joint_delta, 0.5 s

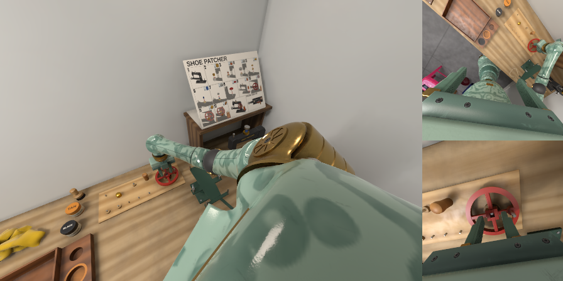R joints 38 24 -22 60 66 -107 69, 519 -340 819, 0 2 -100, -50 -87 -2, 38. L joints 139 12 -100 77 -91 125 -160, 410 38 1367, 0 0 -100, 0 -100 0, 110. Torso joints 406. Base. Head -60 42. Camera 86 -73 1450, 37 -64 -67, -87 -50 0

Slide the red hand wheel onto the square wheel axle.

R499495492474476545474500 L500499500499500500499500 B500500500
